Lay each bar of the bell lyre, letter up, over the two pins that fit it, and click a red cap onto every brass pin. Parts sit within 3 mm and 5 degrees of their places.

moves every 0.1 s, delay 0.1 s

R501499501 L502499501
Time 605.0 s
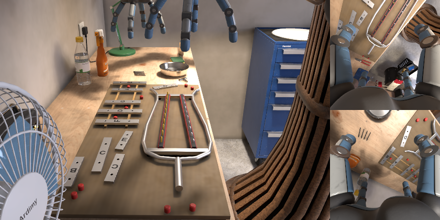C527 R471564572500600500481500402195t500390679i609500679m500609679r391500679e539502651 L514543445500600500519500598196t500610679i610500679m500390679r390500679e575515372

B500503502
L501499501 B499512506
B498524512
R502499496 B496536518
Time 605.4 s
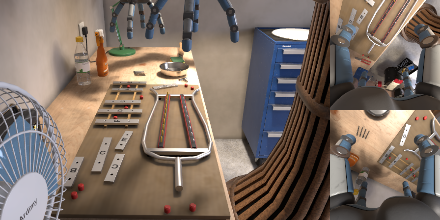C527 R469565566500600499483499401195t500390679i609500679m500609679r391500679e536502644 L515543440500600499517501598196t500610679i610500679m500390679r390500679e578515366

B495544522
B495550525
B495552526
B495550526
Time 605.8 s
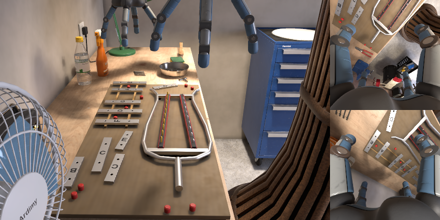C527 R466564530500600500490500400195t500390679i609500679m500609679r391500679e526502615 L521544408500600500510500600196t500610679i610500679m500390679r390500679e588515341

B495546524
B496539520
B497530515
B498519511
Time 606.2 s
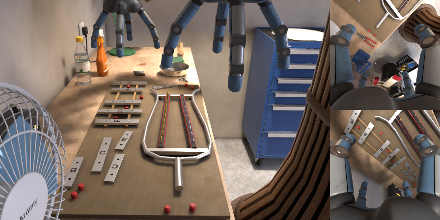C527 R464564502500600501496501400195t500390679i609500679m500609679r391500679e520502591 L527544383500600501504499600196t500610679i610500679m500390679r390500679e598515321

B499508505
hold
hold
Ri503500499r497500499 B500500500
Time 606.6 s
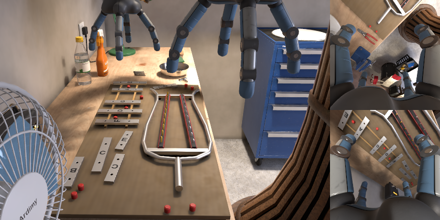C527 R464564500500600500497500400195t500390679i609500679m500609679r391500679e519503589 L528543382500600500503500600196t500610679i610500679m500390679r390500679e599515319

Ri512500495r488500495
Ri521500490r479500490
Ri524500487r476500487
Ri520500487r480500487
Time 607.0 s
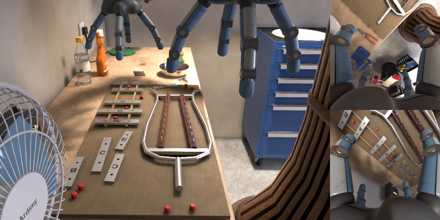C527 R464564498500600500497500400195t500390679i630500670m500609679r370500670e519502588 L528544380500600500503500600196t500610679i610500679m500390679r390500679e600515319

Ri515500488r484500488
Ri510500492
hold
hold
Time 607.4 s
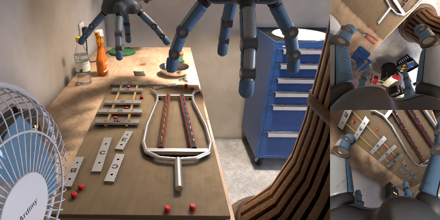C527 R464564499500600500497500400195t500390679i646500658m500609679r355500658e519502588 L528543381500600500503500600196t500610679i610500679m500390679r390500679e600515319

Rr499500499 Li502500499r498500499
Li512500495r488500495
Li521500490r479500490
Li525500486r475500486
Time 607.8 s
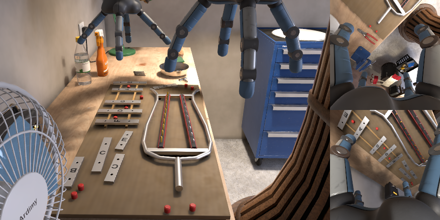C527 R464564499500600500497500400195t500390679i646500658m500609679r354500658e519502588 L528544381500600500503500600196t500610679i621500674m500390679r379500674e600515319

Li518500489r482500489
Li514500490r486500490
Li510500492r490500492
hold
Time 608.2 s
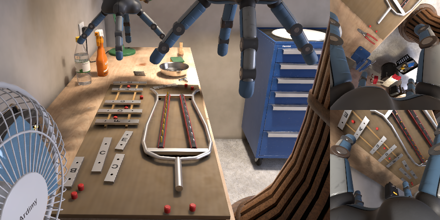C527 R464564499500600500497500400195t500390679i646500658m500609679r354500657e519502588 L528543381500600500503500600196t500610679i643500660m500390679r357500660e600515319

hold
R501500505500496500500t500506500m500495500 Lt500495500m500506500
R500501510500491500500t500512500m500489500 Lt500489500m500511500
R500505515500486500500t500511500m500489500 Lt500489500m500512500
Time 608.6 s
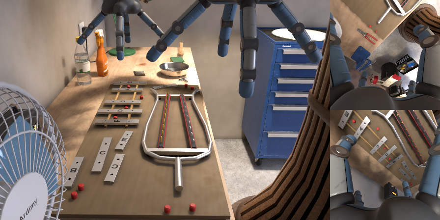C527 R464565501500600500504500400186t500397679i646500658m500603679r354500657e519502589 L528544381500600500503500600187t500603679i646500658m500397679r354500658e600515319

R499510521500481500500t500509500m500489500 Lt500491500m500511500
R498515527500475501500t500506500m500489500 Lt500494500m500511500
R497519531500470501500t500505500m500489500e511500520 Lt500495500m500511500
R498523534500466500500t500505500m500489500e512500521 Lt500494500m500511500
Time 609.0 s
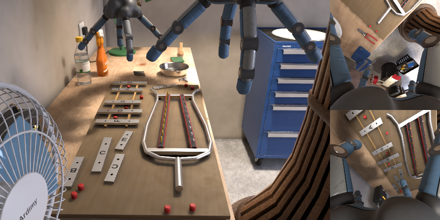C527 R463571511500600500540501408161t500408679i646500658m500589679r354500657e524503597 L528543381500600500503500600162t500593679i646500658m500411679r354500658e600515319

R497526536500464500500t500507500m500489500e513502520 Lt500493500m500511500
R497529537500464500500t500508500m500496500e513503519 Lt500492500m500511500
R497530537500464500500t500508500m500496500 Lt500492500m500511500
R497533536499464500500t500507500 Lt500492500m500512500
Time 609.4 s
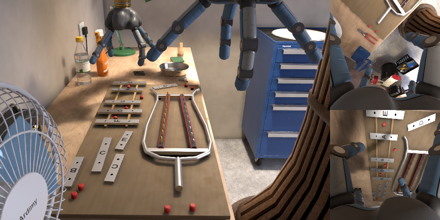C527 R461584527500600500582500443143t500417679i646500658m500580679r354500657e530504605 L528544381500600500503500600139t500583679i646500658m500425679r354500658e600515319

R497535535499466501500t500503500i498500502m500487499r502500502 Lt500492500m500512500
R497535531500471501500t500497500i500500499m500499500r500499500 Lt500492500m500512500
R498532525501476501500t500502500r499500500e506506504 Lt500492500m500512500
R499528517500483501500m500505500e503505501 Lt500492500m500512500
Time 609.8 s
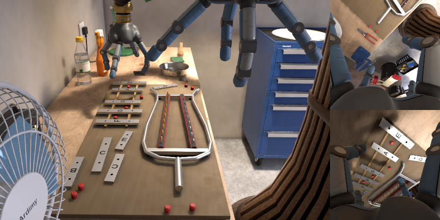C527 R460600540500600500599500485137t500419679i643500660m500576679r354500658e535508610 L528543381500600500503500600114t500573679i646500658m500440679r354500658e600515319

R500524511500489500500i505500496 Lt500489500m500512500
R501518506500494500500i505500496 Lt500488499m500513497
R501511503 Lt500488499m500513492
R502505501i502500498 Lt500488500m500511490
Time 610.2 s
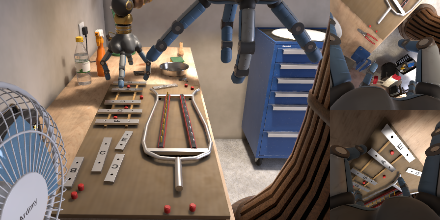C527 R460608543500600499600500496136t500422679i645500658m500578679r354500658e536510610 L528544381500600500503500600083t500558679i646500658m500456676r354500658e600515319

R501501501 Lt500489500m500511487
Lt500489497m500511491
Lt500488491m500505495
Lt500490490m500503499
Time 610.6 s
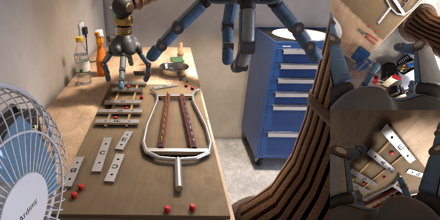C527 R460609543500600499600500496136t500422679i646500658m500578679r354500658e536511610 L528543381500600500503500600054t500543675i646500658m500469663r354500658e600515319

Lt500489488m500503500
R502498501 L502499501t500489494m500501500
L503498501t500495499i498500502m500508495r502500502
Lt500505503i501500500m500502500r499500500
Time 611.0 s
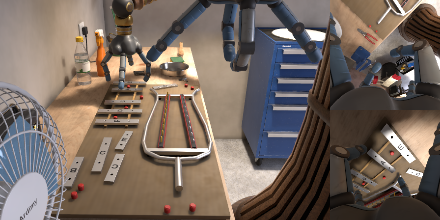C527 R460608543500600499600500496136t500422679i646500658m500578679r354500658e536511610 L528543381500600500503500600038t500530665i646500658m500472662r355500658e600515319

Lt500502498m500500501
Lt500498497
Lt500496497
Lt500496499
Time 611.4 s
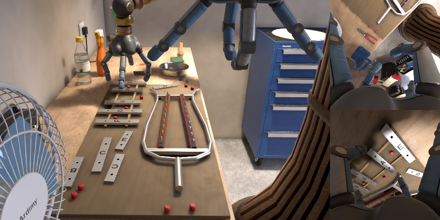C527 R460608543500600499600500496136t500422679i646500658m500578679r354500658e536511610 L528543381500600500503500600039t500531663i645500658m500473663r355500658e600515319

R501502499 Lt500495497i499500500m500507496r501500500
R500505496500499500500 Lt500498500i501500499m500499500r499500499
R500510495 Lm500498501r497500498
R500514495 Li505500496
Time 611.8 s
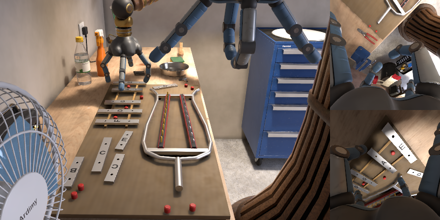C527 R459611542500600500600500497136t500422679i646500658m500578679r354500658e535512608 L528543381500600500503500600035t500527662i643500660m500473662r356500659e600515319

R501515496 Li503500497r498500498
R501514498500500501500 Li501500499
R501512500
R501510500
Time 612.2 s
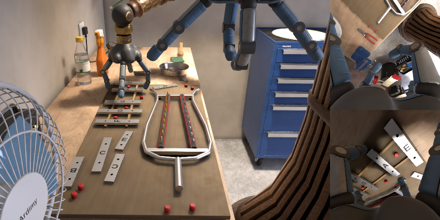C527 R459617540500600500600500497136t500422679i646500658m500578679r354500658e535516606 L528543381500600500503500600036t500528663i646500657m500472663r354500657e600515319

R501507500
R501504501
hold
hold
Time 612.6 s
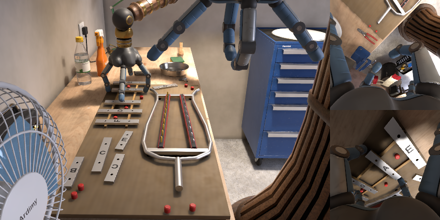C527 R459620540500600500600500497136t500422679i646500658m500578679r354500658e535517605 L528543381500600500503500600036t500528663i646500658m500472663r354500657e600515319

Rt500503500m500499500
Rt500506500m500484500
hold
Rm500484500
Rt500505499m500483498
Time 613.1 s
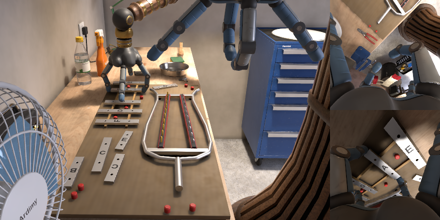C527 R459620540500600500600500497125t500424679i646500658m500569679r354500658e535517605 L528543381500600500503500600036t500528663i646500658m500472663r354500657e600515319

Rt500509499m500483498
Rt500513498
Rt500518498
Rt500521497
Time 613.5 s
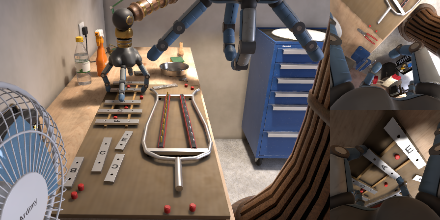C527 R459620540500600500600500497124t500425678i646500658m500568679r354500658e535517605 L528543381500600500503500600036t500528663i646500658m500472663r354500657e600515319

Rt500523497
hold
hold
R501494501
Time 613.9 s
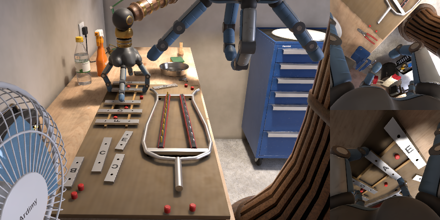C527 R459620540500600500600500497123t500430678i646500658m500573680r354500658e535517605 L528543381500600500503500600036t500528663i646500658m500472663r354500657e600515319

R502488500
R505481495e496489502
R511477489
R519477479
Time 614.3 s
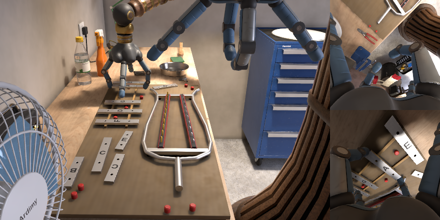C527 R461612538499600500600501497123t500430678i646500658m500574680r354500658e535513607 L528543381500600500503500600036t500528663i646500658m500472663r354500657e600515319

R527481469
R532486463
R534489460
R535492459e490503485
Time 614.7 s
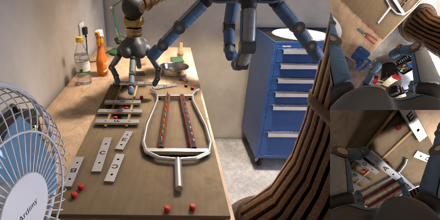C527 R474606522499600500600501497123t500430678i646500658m500574680r354500658e534513605 L528543381500600500503500600036t500528663i646500658m500472663r354500657e600515319

R534494458
R535496459
R536498459
R535500459
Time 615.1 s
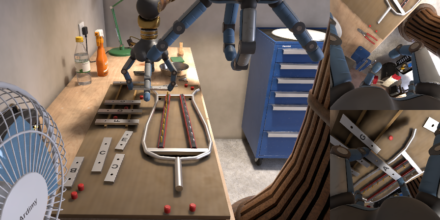C527 R488604503499600500600501497123t500430678i646500658m500574680r354500658e530516598 L528543381500600500503500600036t500528663i646500658m500472663r354500657e600515319

R534502460
R532503463
R529504467500499499500
R524506473
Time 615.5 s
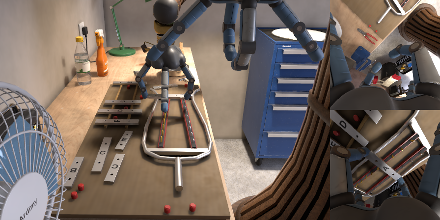C527 R502606486500600500600500497123t500430678i646500658m500574680r354500658e526521587 L528543381500600500503500600036t500528663i646500658m500472663r354500657e600515319

R518506479e495506481
R512507487
R507506494
R504504498
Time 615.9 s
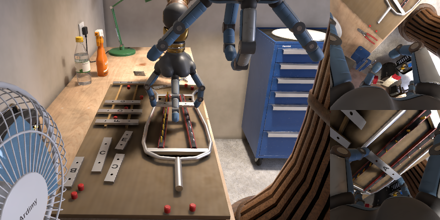C527 R507609479500600500600500498123t500430678i646500658m500574680r354500658e525524581 L528543381500600500503500600036t500528663i646500658m500472663r354500657e600515319

hold
hold
hold
R500499501500501500500
R500499502501501499500
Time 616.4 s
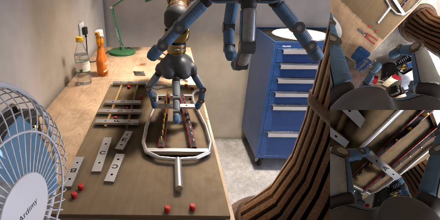C527 R507609479500600500600500497123t500430678i646500658m500574680r354500658e525524581 L528543381500600500503500600036t500528663i646500658m500472663r354500657e600515319

R501501502
R501503501
R501505501
R501506501
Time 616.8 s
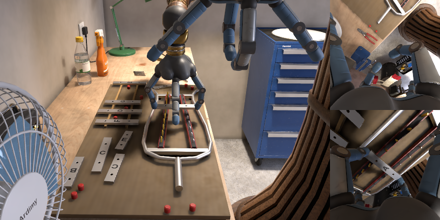C527 R507611479501600501600499497123t500430678i646500658m500574680r354500658e525525580 L528543381500600500503500600036t500528663i646500658m500472663r354500657e600515319

R501506501
R501506501
R501505501
R501505501
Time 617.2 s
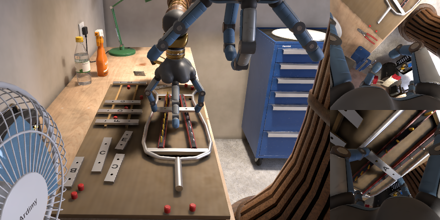C527 R507614479501600501600499497123t500431678i646500658m500574680r354500658e526526580 L528543381500600500503500600036t500528663i646500658m500472663r354500657e600515319

R501503501
R501502501
hold
hold
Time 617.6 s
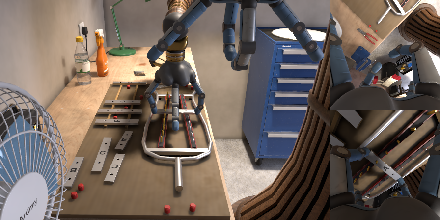C527 R507615479501600501600499497123t500431678i646500658m500574680r354500658e526527579 L528543381500600500503500600036t500528663i646500658m500472663r354500657e600515319

hold
Rt500498500m500489499
Rt500501500m500500501
Rt500499500m500501500
Rm500502500
Rt500499500m500502500
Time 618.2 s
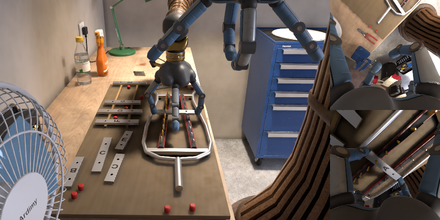C527 R507615479501600501600499497128t500429678i646500658m500577680r354500658e526527579 L528543381500600500503500600036t500528663i646500658m500472663r354500657e600515319

Rt500498500m500502500
Rt500489500m500508499
Rt500487500m500510499
Rm500507499
Rt500496501m500502500
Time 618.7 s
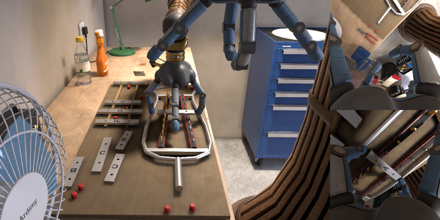C527 R507615479501600501600499497148t500417678i646500658m500585679r354500658e526527579 L528543381500600500503500600036t500528663i646500658m500472663r354500657e600515319

hold
Rm500499500
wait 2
R501498501
R501497501
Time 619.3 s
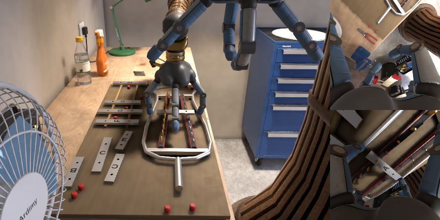C527 R507615479501600501600499497150t500415679i646500658m500585679r354500658e526527579 L528543381500600500503500600036t500528663i646500658m500472663r354500657e600515319

R501494501
R501490501
R496486504
R487483509
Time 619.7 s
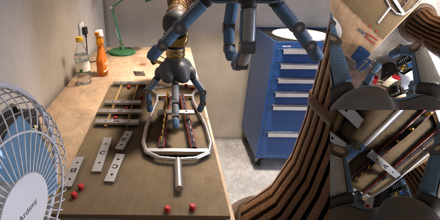C527 R506611480501600501600499497150t500415679i646500658m500585679r354500658e525525580 L528543381500600500503500600036t500528663i646500658m500472663r354500657e600515319

R476484516
R466487522
R459491527500500501500
R455493528e497484511
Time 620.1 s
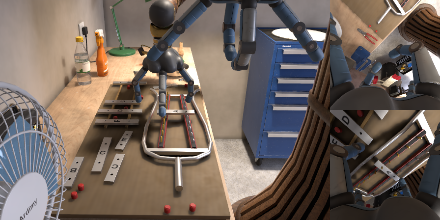C527 R492606489501600501600499497150t500415679i646500658m500585679r354500658e525519586 L528543381500600500503500600036t500528663i646500658m500472663r354500657e600515319

R455496528
R455498529
R457499528
R461501526499500501500
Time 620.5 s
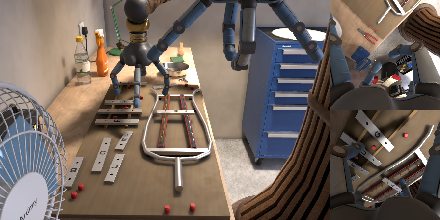C527 R472605501501600501600499497150t500415679i646500658m500585679r354500658e524514589 L528543381500600500503500600036t500528663i646500658m500472663r354500657e600515319

R467503522
R473503517
R481504513e496496495
R489505509
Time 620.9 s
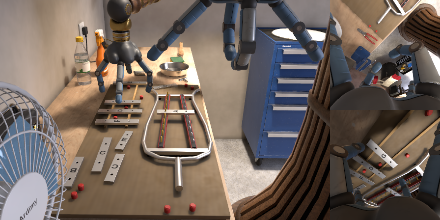C527 R460607509501600500600499497150t500415679i646500658m500585679r354500658e523513588 L528543381500600500503500600036t500528663i646500658m500472663r354500657e600515319

R495504505
hold
R501500501500500501500
R501499501
